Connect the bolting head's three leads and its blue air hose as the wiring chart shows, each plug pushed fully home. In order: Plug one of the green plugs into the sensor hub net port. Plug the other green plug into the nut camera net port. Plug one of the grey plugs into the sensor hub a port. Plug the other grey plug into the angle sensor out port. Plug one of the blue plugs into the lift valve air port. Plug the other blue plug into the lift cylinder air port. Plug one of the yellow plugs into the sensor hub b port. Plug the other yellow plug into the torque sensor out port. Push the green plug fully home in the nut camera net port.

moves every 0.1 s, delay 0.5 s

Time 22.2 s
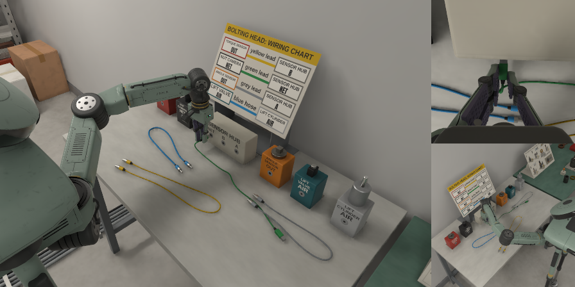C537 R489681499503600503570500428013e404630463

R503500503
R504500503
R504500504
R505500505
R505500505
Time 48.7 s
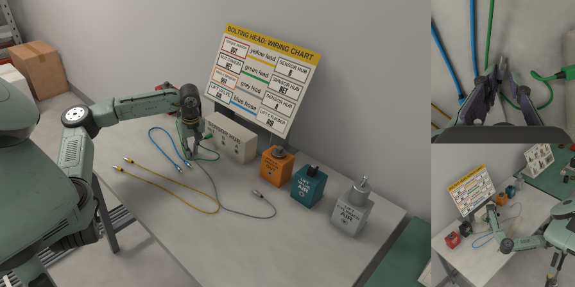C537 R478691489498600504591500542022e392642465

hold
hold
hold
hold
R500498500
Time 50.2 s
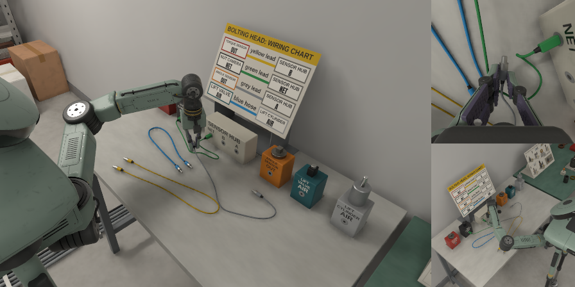C537 R483679486499600504599500516012e397637465

R529506496501525499500
R520506506501515500500
R510504507500507500500
R503502503
hold
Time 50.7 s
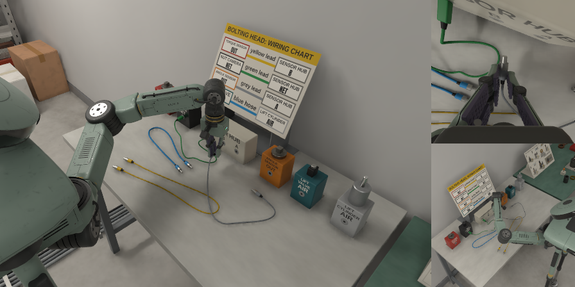C537 R505679471502600503581500441012e417639466

hold
hold
hold
hold
hold
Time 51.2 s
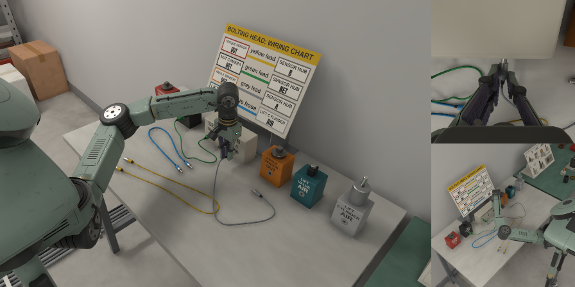C537 R512681472503600503567500426012e423641466

hold
hold
hold
hold
hold
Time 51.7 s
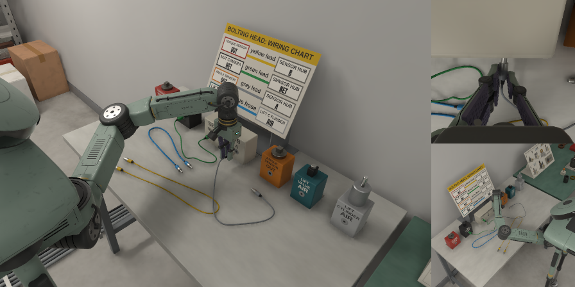C537 R512681472503600503568500426012e423641466

hold
hold
hold
hold
hold
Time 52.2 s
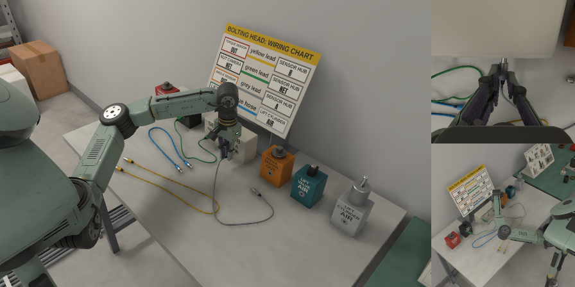C537 R512681472503600503568500426012e423641466

hold
hold
hold
hold
hold
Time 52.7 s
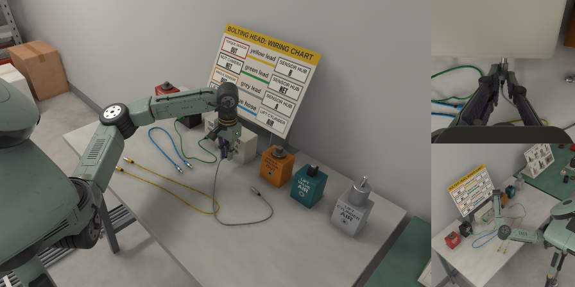C537 R512681472503600503568500426012e423641466

hold
hold
R501501501501498499500
R503501502501495499500
R504500502
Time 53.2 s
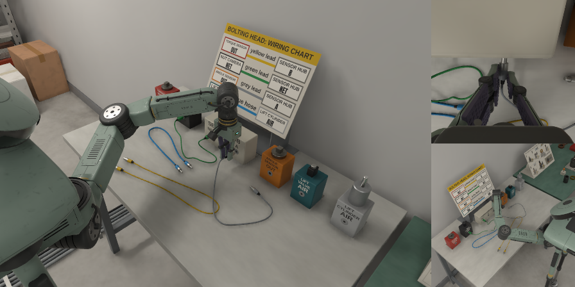C537 R512681472503600503568500426012e423641466

R504500503500499499500
R504500504
R504500504
R504500503
R504500503
R505500504
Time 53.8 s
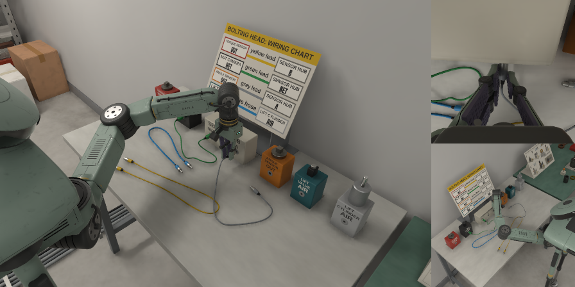C537 R513681473504600504571500430012e423641466

R506500505
R507500505
R507500506
R506500505
R505500504
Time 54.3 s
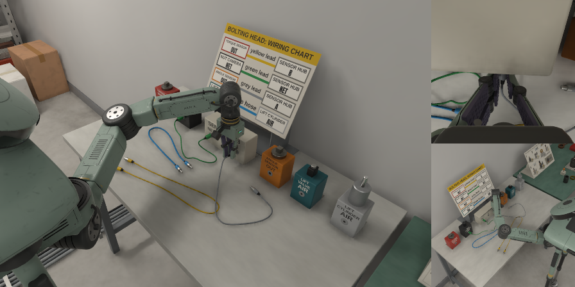C537 R515681475504600503571500430012e425641465

R504500503
R502500502
R501500501
R500500500501500499500
R500500499
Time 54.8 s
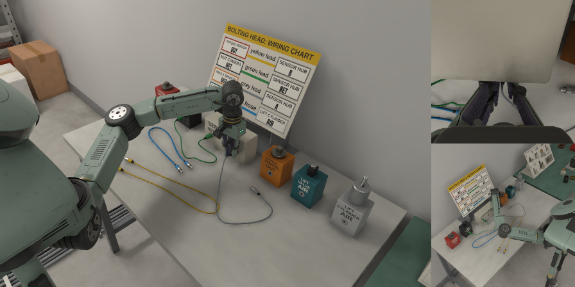C537 R516681476503600503571500430012e427641465

hold
hold
hold
hold
hold
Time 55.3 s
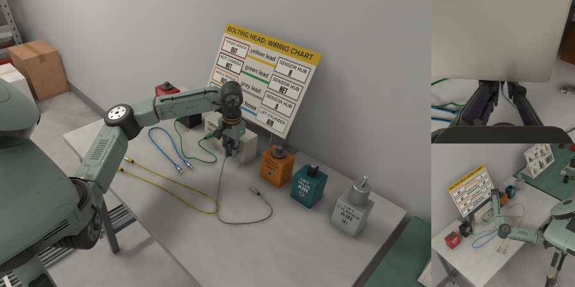C537 R516682476504600504571500430012e426642465

R500499499500500500514
hold
hold
hold
R500501501
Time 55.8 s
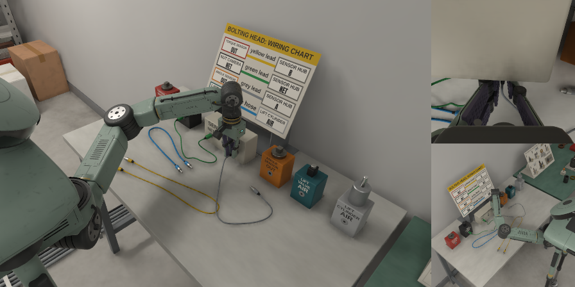C537 R516682476504600504571500430012e426642465

hold
R498495499500501500500
R495485495500502500500e496490499
R494476487500497499500e494485498
R497473476501486497500e493484497
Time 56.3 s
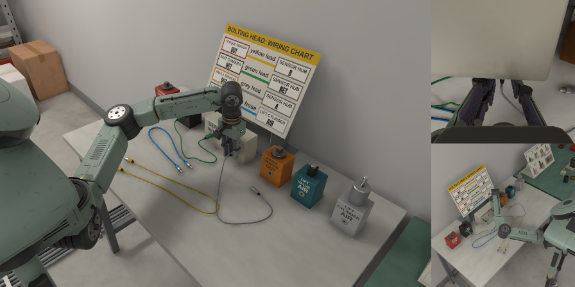C537 R516681475504600504571500430026e426641465

R501475467501475494500e493483496
R504480462500467492500e494484496
R507486462499463491500e497486496
R511494464498462490500e499488496
R514502467498463489500e502492497
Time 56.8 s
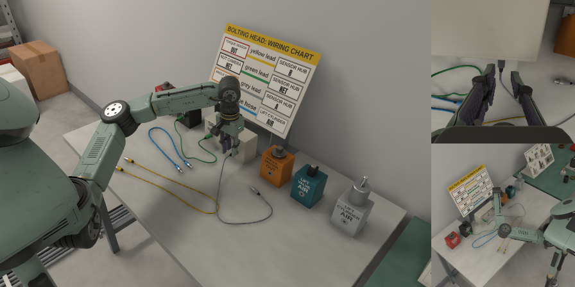C537 R514673470506600506577499436026e424636464

R516509469498463488500e504493497
R517513471497464487500e506494497
R517514475496468487500e508498498
R515514479496473488500e512511502
R512512484497479491500e513517504
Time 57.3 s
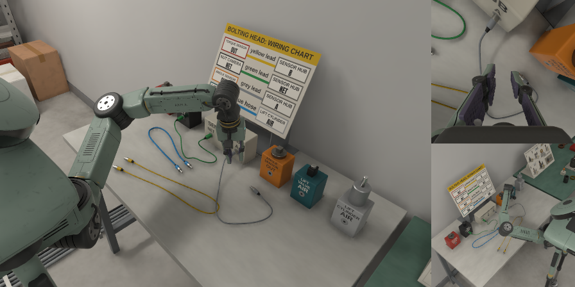C537 R519667450518598513598482498026e422629462

R507508491498487494500
R503503496
hold
R500500500500500500500
hold
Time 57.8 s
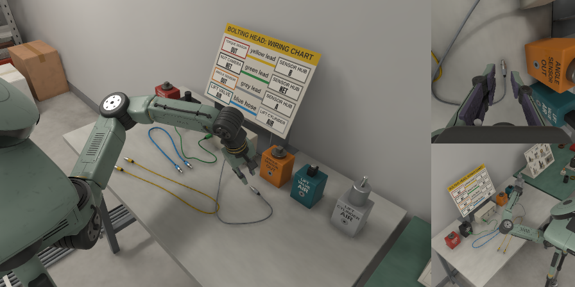C537 R526674437529594520581465548026e427629462

hold
R504504501497500505500
R509510502494500510500
R514516503491499515500
R516519503490499519500
R515521501491500517500
R511523501493500512500
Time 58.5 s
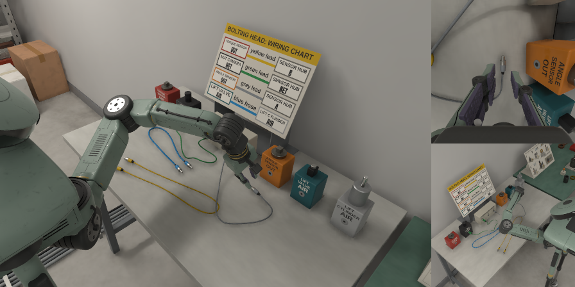C537 R528675436530593521575463555026e429631462

R505521501496499506500e514509496
R501517501
R500510500
hold
hold
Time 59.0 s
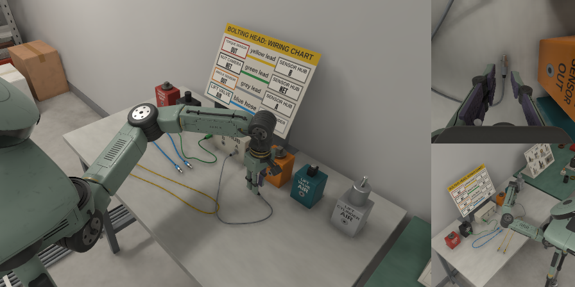C537 R536686437499600504581499559026e450638457

R500500500501500500474
hold
hold
hold
hold
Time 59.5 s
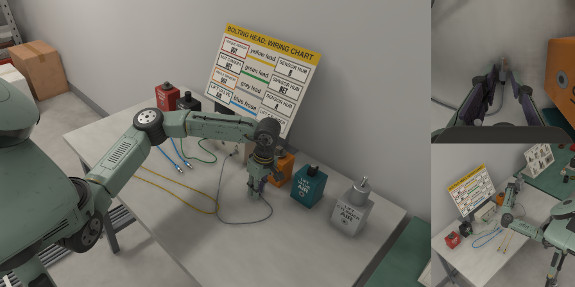C537 R536691437498600503580500559026e450640457

hold
hold
hold
R500498500500501500500
R499489500499504500500
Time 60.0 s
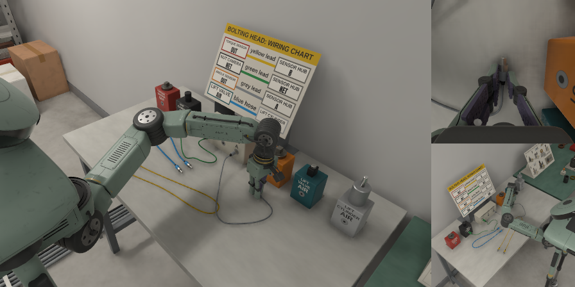C537 R536691437497600504580500559012e450639457

R499478499499508500500
R498471499499517499500
R498471499498527498500e495491500
R498481501497533496500e491499504
R499495503497535495500e490508507
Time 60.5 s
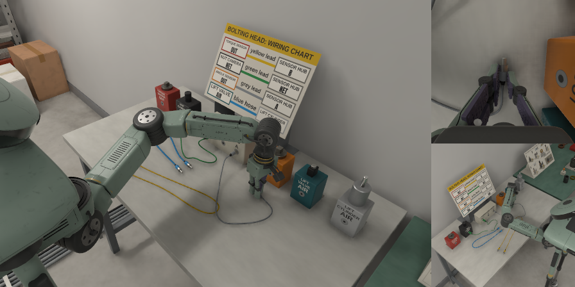C537 R536690437497600504581500558012e450639457

R499502504497537494500e490512508
R499502504497537494500
R499501503498536493500
R500502503499535492500
R502503505501534492500e492512505
